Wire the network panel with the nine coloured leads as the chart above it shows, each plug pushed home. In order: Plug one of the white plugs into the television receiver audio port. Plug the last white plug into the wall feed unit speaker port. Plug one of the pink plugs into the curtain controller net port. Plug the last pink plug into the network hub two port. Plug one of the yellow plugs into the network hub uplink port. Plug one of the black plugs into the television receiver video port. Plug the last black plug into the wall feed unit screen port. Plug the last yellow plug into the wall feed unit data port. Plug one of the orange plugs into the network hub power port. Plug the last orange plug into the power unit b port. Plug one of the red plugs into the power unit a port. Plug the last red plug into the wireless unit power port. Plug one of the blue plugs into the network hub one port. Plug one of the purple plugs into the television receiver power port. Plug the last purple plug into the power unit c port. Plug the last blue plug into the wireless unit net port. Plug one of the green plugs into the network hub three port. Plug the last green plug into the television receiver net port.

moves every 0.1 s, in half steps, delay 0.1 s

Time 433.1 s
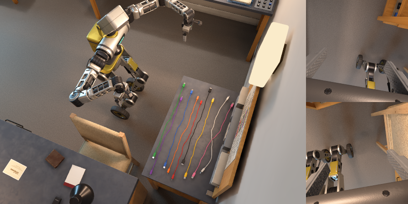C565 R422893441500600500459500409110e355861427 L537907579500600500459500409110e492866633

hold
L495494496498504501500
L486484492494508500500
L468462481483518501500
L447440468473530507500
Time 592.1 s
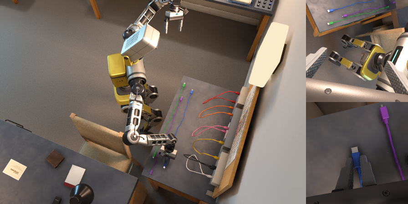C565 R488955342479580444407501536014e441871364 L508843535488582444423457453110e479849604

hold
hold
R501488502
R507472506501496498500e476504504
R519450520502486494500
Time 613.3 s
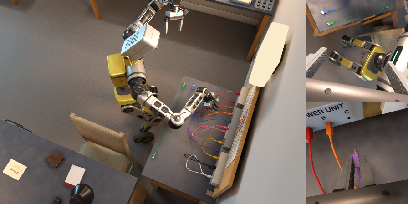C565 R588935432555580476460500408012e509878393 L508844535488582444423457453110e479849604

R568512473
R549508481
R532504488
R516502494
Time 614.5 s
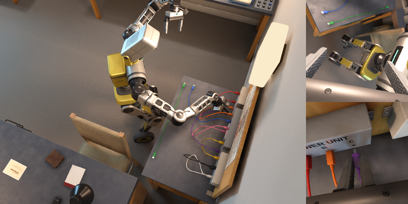C565 R599937427556580476461500408012e512880397 L508843535488582444423457453110e479849604

R502500501
R504498499500498500500
R509498496
R514500494
R518500495
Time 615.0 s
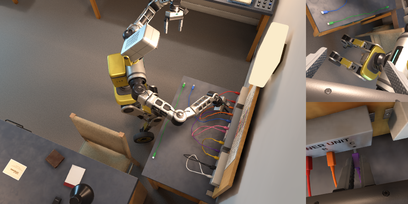C565 R600937426556580477461500408012e512879398 L508843535488582444423457453110e479849604

R519500493
R521500491
R524500490
R521500491
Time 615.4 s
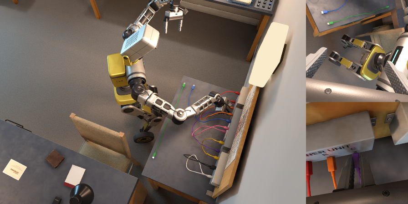C565 R603937425555580477461500408012e513880400 L507843535489582444423457453110e479849604

hold
hold
R509500496
R505500497499500496512
R502500499
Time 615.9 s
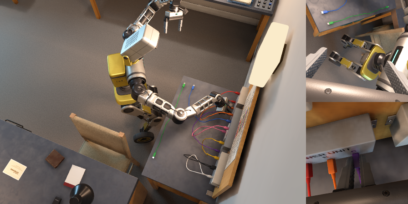C565 R603937425555581477461500408012e514880400 L507843535488582444423457453110e479849604

hold
hold
R498498499
R493488504
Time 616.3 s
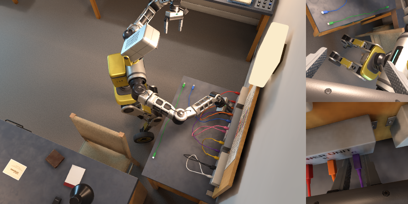C565 R604937425556580477461500408024e513880400 L508843535488582444423457453110e479849604

R483474510
R469462520
R462458533
R459462551499498502500e499480496
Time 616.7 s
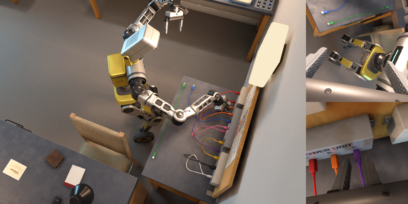C565 R600932427556580477461500408024e512878397 L508843535488582444423457453110e479849604

R455470564499494504506e507480506
R441470570498480508500
R424468572499464512500
R410464568496450515500
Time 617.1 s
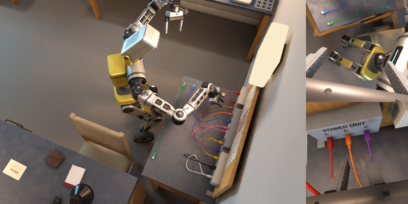C565 R589924441555581480468498405030e512874397 L508844535488582444423457453110e479849604

R402468566493440519500
R406484569495436517500
R411502573496438515500e494490490
R415518574496438513500
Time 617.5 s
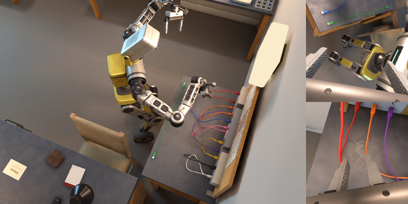C565 R569918456550587500511493401030e509871392 L507843535488582444423457453110e479849604

R420528577496438513500
R430548580496436513500
R440568579498434514500
R454580574501434513500
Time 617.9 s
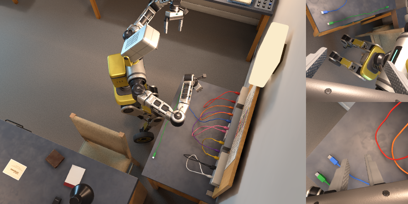C565 R550926475535592519561494421030e512874396 L507843535488582444423457453110e480849603

R467584565501440513500
R479564546500456508500e515524535
R488538528501474504500e509510521
R494518513501488502500
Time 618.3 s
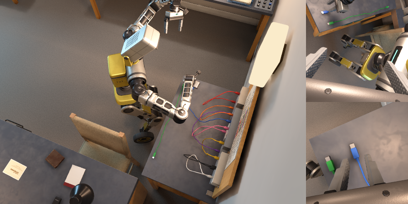C565 R544941487518594529586499449030e515880402 L508843535488582444423457453110e479849604

hold
hold
hold
R502512499510498494495
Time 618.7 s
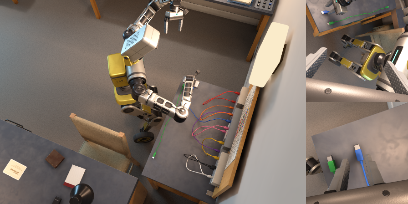C565 R543943489516594531588500453030e515880403 L508844535488582444423457453110e479849604

R504528501522496488500
R505544504533494485500
R507550504536492483500
R504540501524496488500
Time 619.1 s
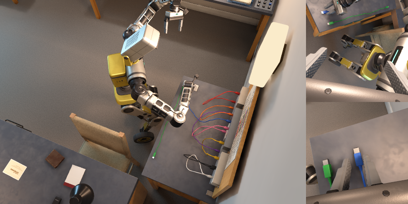C565 R544950489523585548590500457025e511886398 L507843535488582444423457453110e479849604

R500524500510498494500
hold
R501502498500500500475
hold
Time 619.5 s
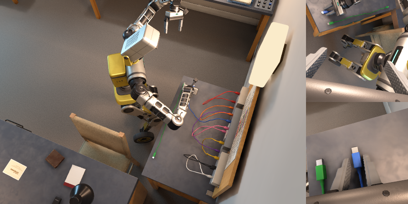C565 R544955489525580554591500458024e507890395 L508843535488582444423457453110e479849604

R500500500
hold
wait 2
R501488498500502500500
R503472497500504500500
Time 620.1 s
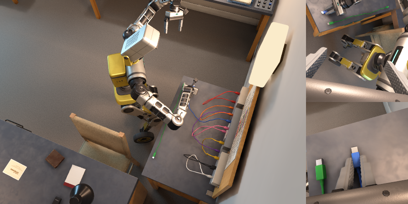C565 R544955489525580554591500458014e507890395 L508843535488582444423457453110e479849604

R511450484500516500500
R521430471500530500500
R533416451500548500500
R543406435500562500500e487462473
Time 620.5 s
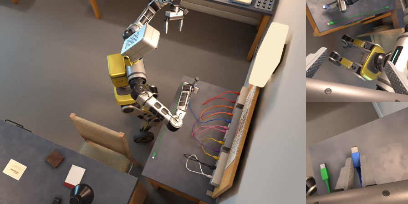C565 R548942484534580549582500443014e505886391 L508843535488582444423457453110e479849604

R547404428500570500500
R549406429498572499500
R555416430498570499500
R565428433500568500500
